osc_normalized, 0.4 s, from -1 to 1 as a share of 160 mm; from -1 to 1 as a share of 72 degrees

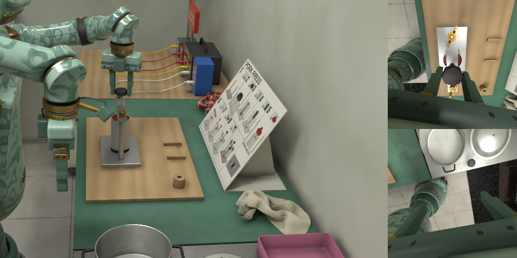R 279 -368 298, 0 0 -100, 0 -100 0, 110. L 424 199 225, 0 0 -100, 97 -24 0, 38. Base. Camera 329 -1328 875, 19 88 -45, 98 -17 8

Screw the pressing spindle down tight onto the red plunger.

[0.000, 0.000, 0.000, 0.000, 0.000, 0.000, -1.00, -0.001, 0.006, -0.003, 0.000, 0.000, -0.004, 0.09, 0.000, 0.000, 0.000]
